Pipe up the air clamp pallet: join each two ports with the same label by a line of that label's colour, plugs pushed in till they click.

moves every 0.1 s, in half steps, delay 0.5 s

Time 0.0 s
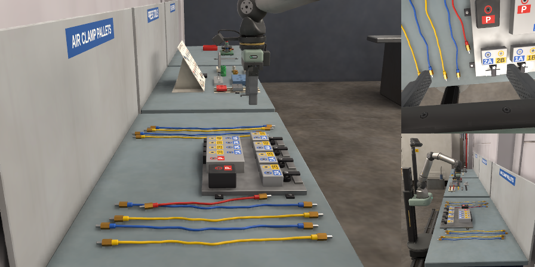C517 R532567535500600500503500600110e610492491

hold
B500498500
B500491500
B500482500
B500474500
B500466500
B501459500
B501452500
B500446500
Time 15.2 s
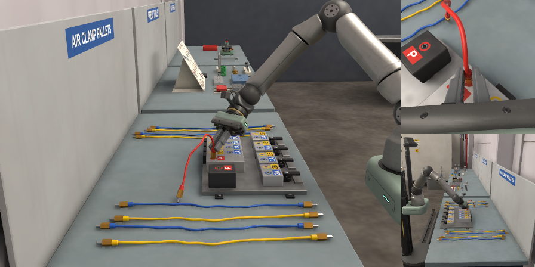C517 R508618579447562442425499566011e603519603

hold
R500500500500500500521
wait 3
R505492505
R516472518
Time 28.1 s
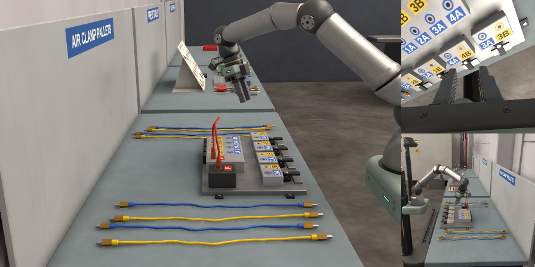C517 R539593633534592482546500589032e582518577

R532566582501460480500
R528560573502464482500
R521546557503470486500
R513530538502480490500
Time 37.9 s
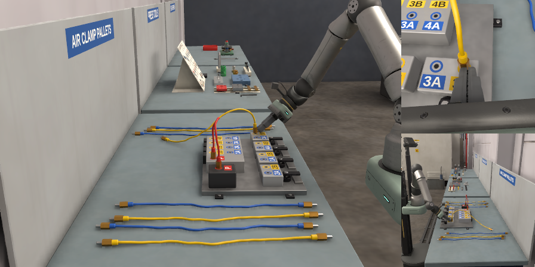C517 R552624648426566490486500599016e627513609

R541446510501492496500
R534442514501484488500
R512438519506468477500
R490438524510452465500
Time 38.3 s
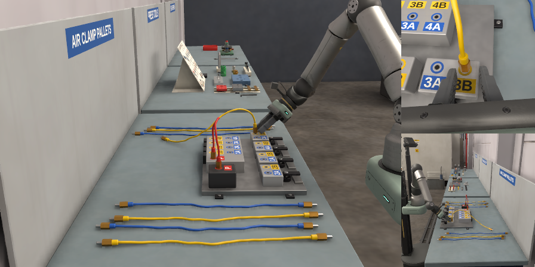C517 R552623648426566489486500599032e627513609

R469444525516448459500
R453454524522448460500
R438464520525448463500
R425472519529450464500
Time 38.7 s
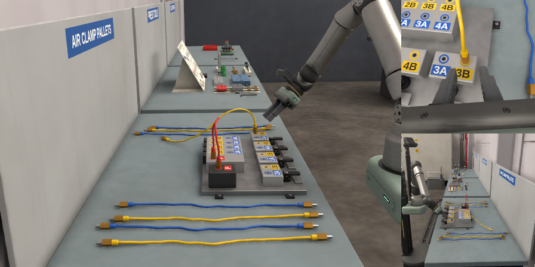C517 R559611651431571484476500597032e629507603

R412480514535452467500
R405488512538450472500
R398496513539450474500
R394504512540452479500
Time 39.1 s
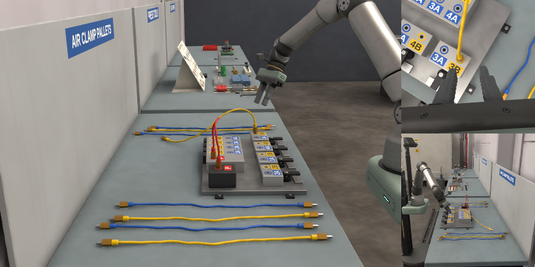C517 R552599656464590474440500580032e617509600

R391512509543450484500
R389518508544450488500
R389526508545450492500
R393532509544450496500
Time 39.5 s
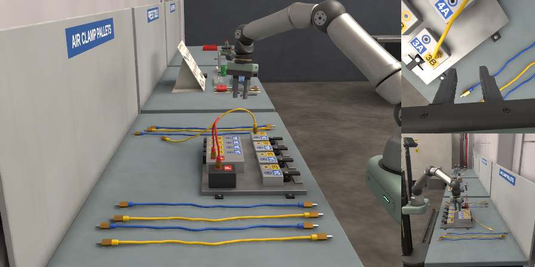C517 R532595660495600492414500552032e597519598

R395536510543450500500
R397544510542448506500
R401552509539446509500
R407558510538446513500
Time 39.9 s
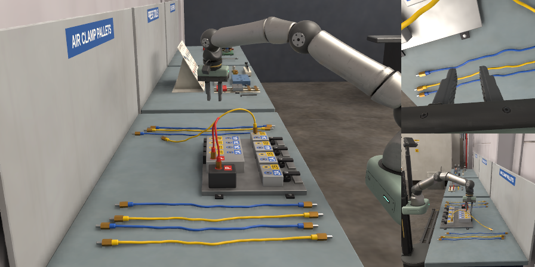C517 R508598662504597524401500516032e579533593

R413566512533446516500
R425564511529448517500
R442556509523456516500
R460542505516468512500
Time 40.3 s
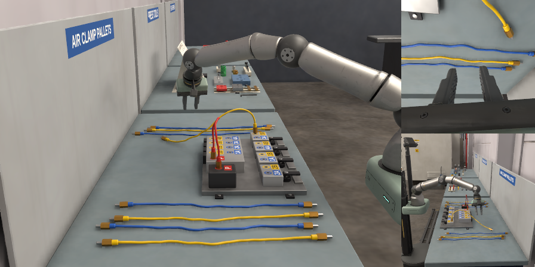C517 R485606664488584553403500478032e569543586

R482522506506484508500
R497510503
hold
hold
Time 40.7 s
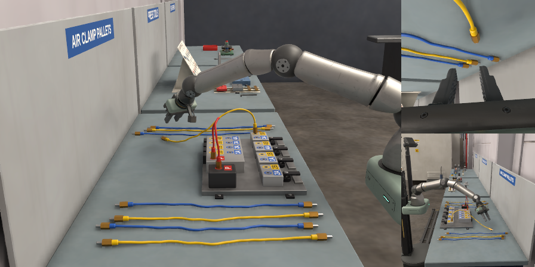C517 R467619666457567561418501442032e565550584

hold
hold
R501500502
R503500503
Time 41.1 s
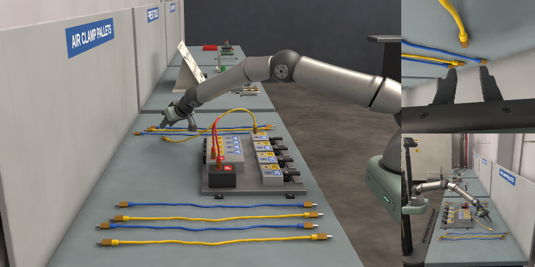C517 R463623666448562559425500434032e564554585

hold
hold
hold
R500520500500498500496
R499540498500498500495
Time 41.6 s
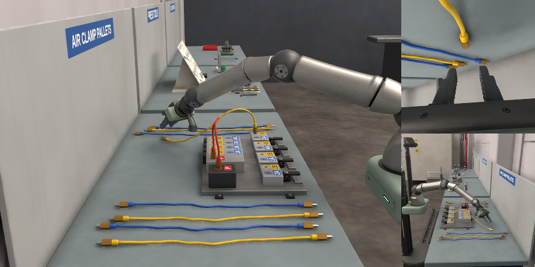C517 R463623666448562559425500434032e564554585

R498548500
R499542498
R500538500
R500530500502498500500
R500516500
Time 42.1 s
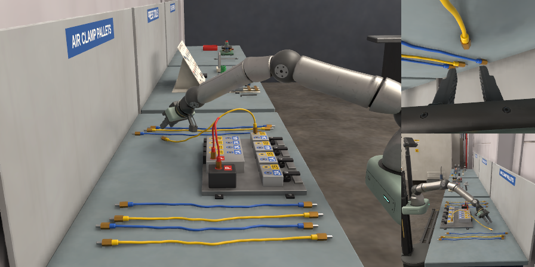C517 R464625666448562558425500433028e564555585

R500504498500500500500
hold
R500500500500500500473
hold
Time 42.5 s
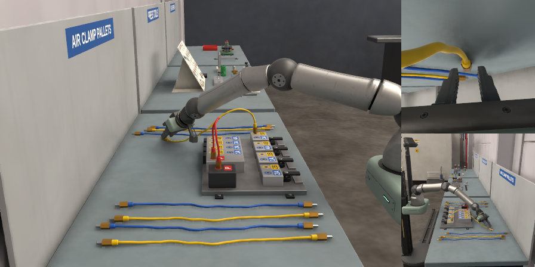C517 R463634666448562558426500433027e562561585

hold
hold
hold
hold
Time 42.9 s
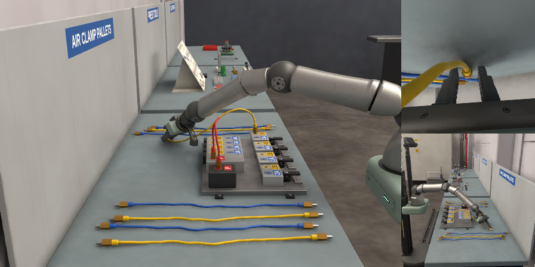C517 R464637666447562558426500433027e562562585

hold
hold
R498500500
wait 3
R502472499498502500500
R508442494495504497500
R526424477483516486500e518436500
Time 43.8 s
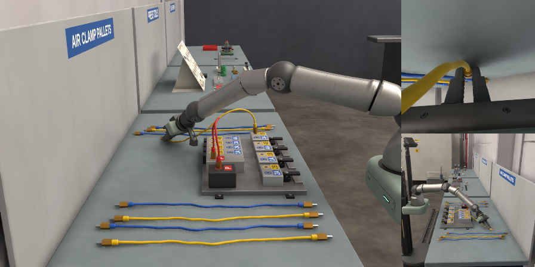C517 R463637666447562558426500433011e562562585

R547422458467528474500e518436500
R559418444456534469500
R568422440452534470500
R571430435451532474500
R576436432450532478500
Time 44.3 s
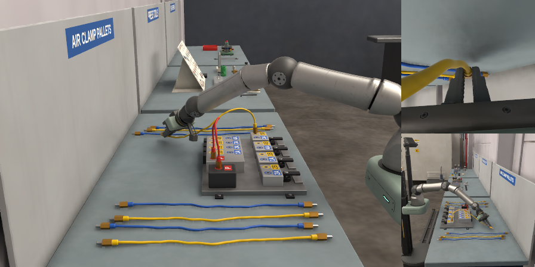C517 R464630666449563558425500434011e563557585

R578446430447532479500
R579456429445530481500
R577470426442528486500
R576484426437528487500
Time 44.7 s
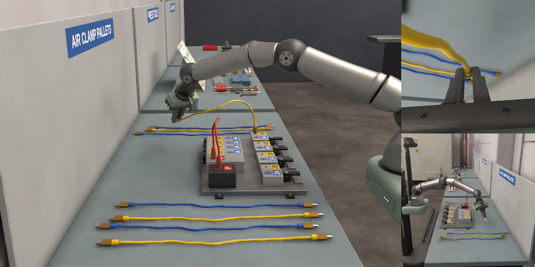C517 R476613655476586545412500453011e568545585

R562504431432526490500
R547524441432524492500
R530542454437520495500
R515552464447516498500
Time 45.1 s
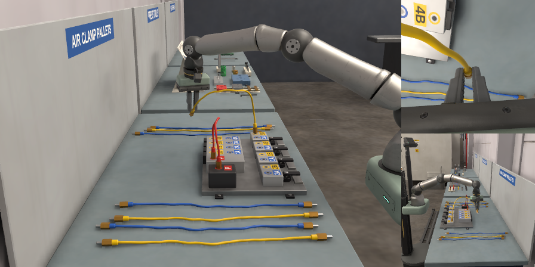C517 R493601639497599511403500475011e573538588

R508554475465510500500
R504546484484504500500
R500526492494500501500
hold
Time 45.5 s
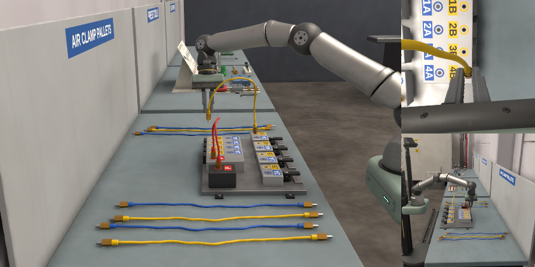C517 R506601624502593463400500495011e581536597

hold
R500500500
hold
hold
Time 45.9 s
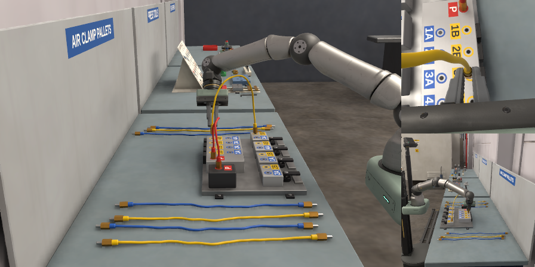C517 R508611618499579439400500502011e582544605

R500506502499500504500
R499512504499500506500
R500512502
R500512500500500502500
R500512500
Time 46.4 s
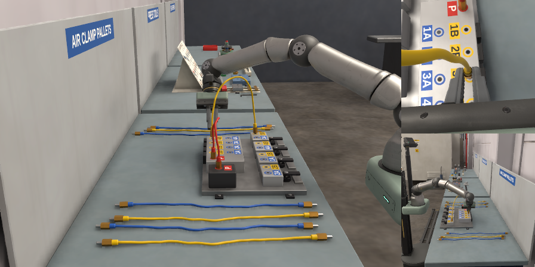C517 R508613618499579439400500502011e582545605

R500512500
R500514500
R500518500
R500522500
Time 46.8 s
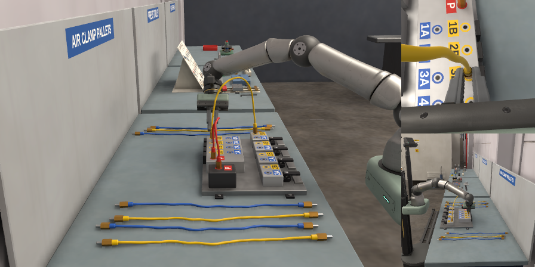C517 R508614619497579438400498502011e583545606

R500526500
R500526500
R500530500
R499534498
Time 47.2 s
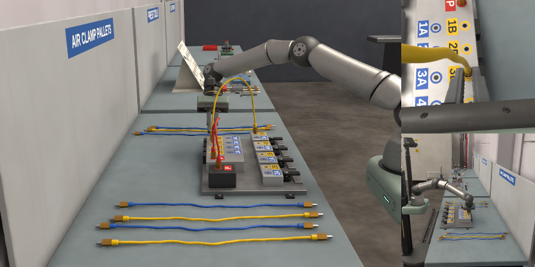C517 R508616619496578438400497502011e583546606

R499538498
R499540498
R499542498
hold
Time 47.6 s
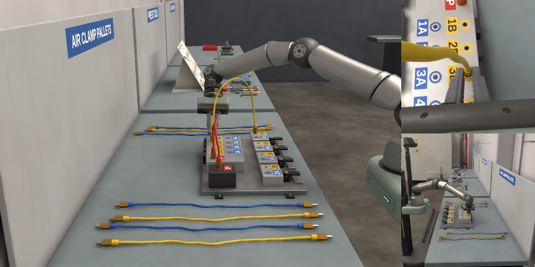C517 R508617619496577437400496502011e582548607

hold
R499544496
R499548496
hold
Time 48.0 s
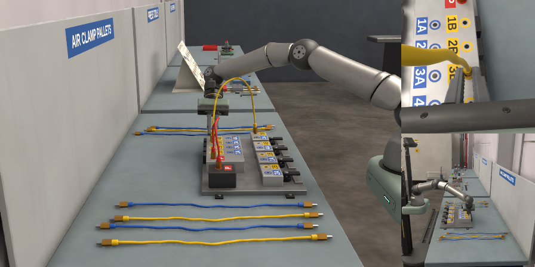C517 R508618619496577437400496502011e582549607

hold
R499550496
R497552495
R497554495
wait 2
R499528494
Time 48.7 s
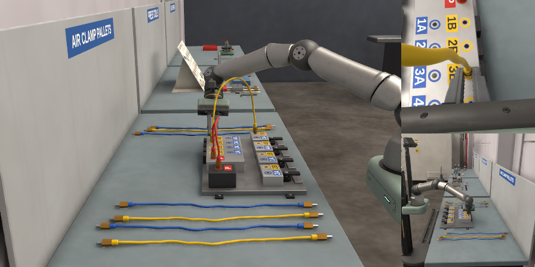C517 R508619619495577436400496502011e582549608

R499510494
R498504493
hold
hold
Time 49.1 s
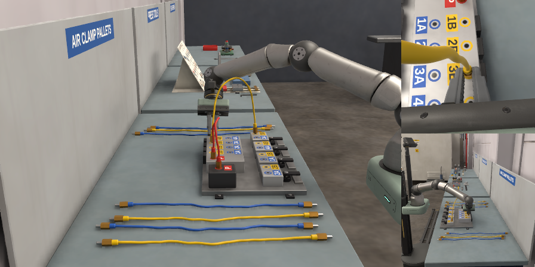C517 R508619619495577436400496502011e582550608

R500500500500500500500
hold
R498500500
R498500500
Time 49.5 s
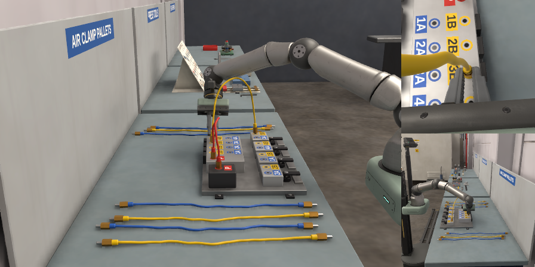C517 R508619619496579438400497502011e583548607

R500500500
hold
hold
hold
R500500500500500500512
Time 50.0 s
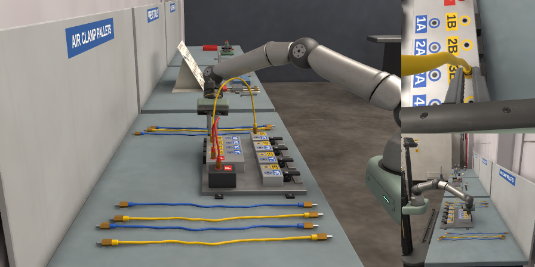C517 R508619619497579439400497502011e582547607

hold
hold
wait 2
R499498498
R498492491
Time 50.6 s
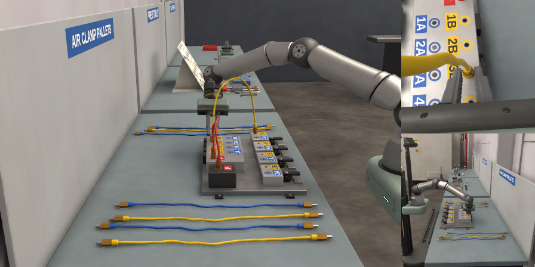C517 R508619619496579439400497502023e582547607

R499490485498500500500
R500494484
R498498489
R499498496
hold
R500500500500500500477
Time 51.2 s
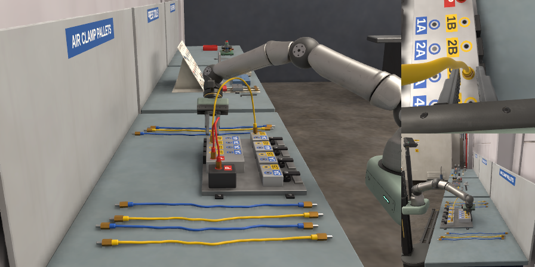C517 R508618618496579439400497502023e583546606

hold
R500500500
hold
hold
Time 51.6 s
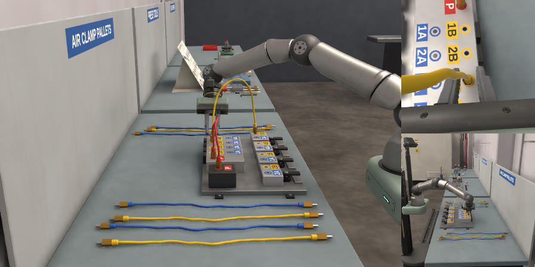C517 R508617616496578438400497502023e583545606

hold
hold
hold
R500506500
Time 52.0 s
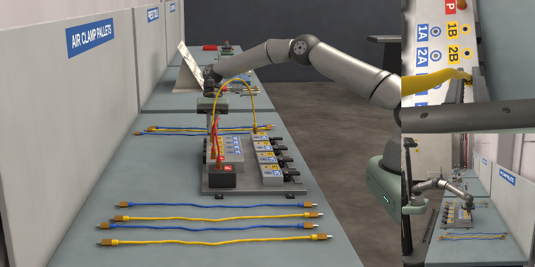C517 R508617616497578438400498502011e583545606

R498512500
R498518500
R498524500
R498530500
R498534500
R498536500502502500500
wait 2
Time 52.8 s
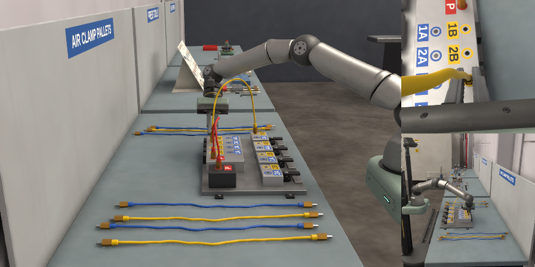C517 R508617616497578438400498502011e583545606

R497534497
R495536495
R495540495
R495544495
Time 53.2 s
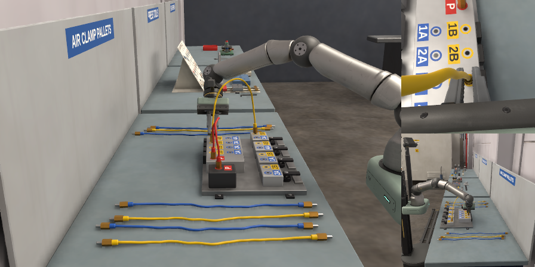C517 R508617616496578437400497502011e583546606

hold
hold
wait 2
R497526497
R497516497
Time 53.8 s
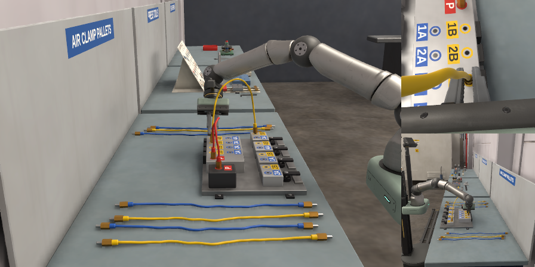C517 R508618616496578437400497503011e583546606

R497504495
R497494497
R497492497
hold
R497492497
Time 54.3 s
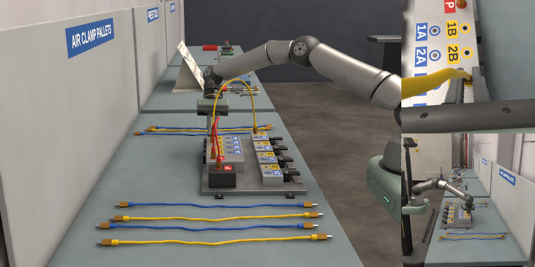C517 R508618616496578438400497503011e583546606

hold
R500500500500500500500
hold
hold
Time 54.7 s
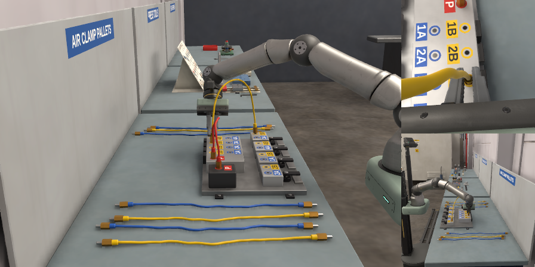C517 R508618616497579439400498503011e583545605

hold
R500500500500500500521
hold
R500502500
hold
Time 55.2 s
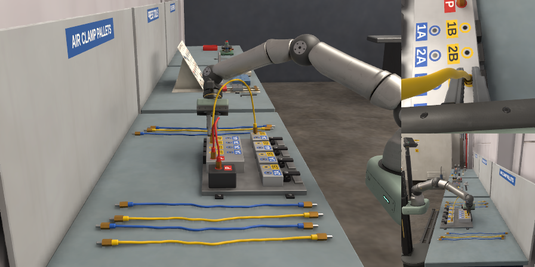C517 R508618616497579439400498503011e583544605

R500500502
R498486516498500501500
R498470534
R496472561502514500500
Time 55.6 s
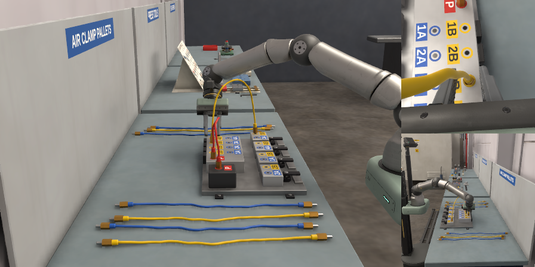C517 R508618616497579439400498503032e583544605

R495484581506532499500
R506492596508544500500
R521496602511548498500
R543498597511542497500
R562498585512532495500
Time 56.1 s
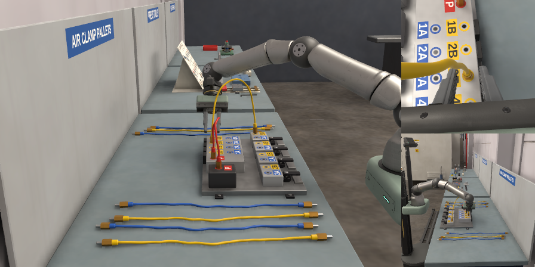C517 R508614620497578438400498503032e582547606

R577498572510524494500
R586498560510516494500
R598498546507506496500
R603498533505500497500
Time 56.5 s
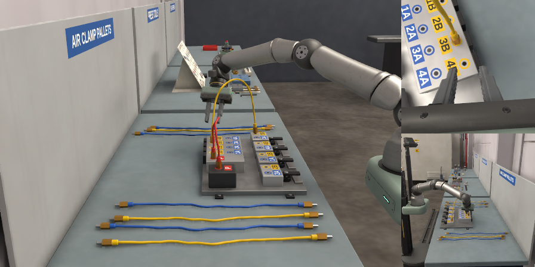C517 R509612640480582447405498532032e588548612

R600502512498492500500
R592504485491484502500
R561508467486482505500
R529508458484484506500
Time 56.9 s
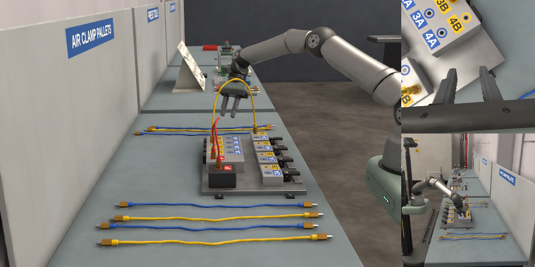C517 R525612657474587458413498550032e599539615

R507506469488490505500
hold
hold
hold
